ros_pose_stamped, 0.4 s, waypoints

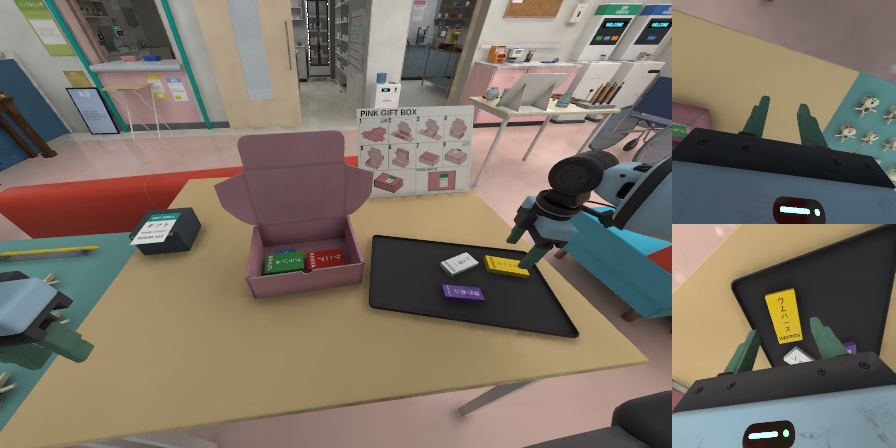R 502 -505 849, 1 -1 -100, -92 38 -1, 71. L 380 319 939, 0 -1 -100, 0 100 -1, 40. Base. Head -9 41. Camera 218 -14 1251, 74 -12 -66, -16 -99 0
right_pose: {position: {x: 0.5017, y: -0.5048, z: 0.8488}, orientation: {x: -0.555, y: 0.832, z: -0.004, w: 0.001}}
right_gripper: {position: 0.0706}
left_pose: {position: {x: 0.3797, y: 0.3187, z: 0.9386}, orientation: {x: 0.000, y: -1.000, z: 0.005, w: 0.002}}
left_gripper: {position: 0.0396}
base: {forward: 0.0000, left: 0.0000, turn_left: 0.000}
head: {pan: -0.165, tilt: 0.721}

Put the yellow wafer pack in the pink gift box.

right_pose: {position: {x: 0.5026, y: -0.5001, z: 0.7990}, orientation: {x: -0.555, y: 0.832, z: -0.001, w: 0.004}}
right_gripper: {position: 0.0676}
left_pose: {position: {x: 0.3797, y: 0.3185, z: 0.9387}, orientation: {x: 0.000, y: -1.000, z: 0.005, w: 0.002}}
base: {forward: -0.0001, left: 0.0002, turn_left: 0.000}
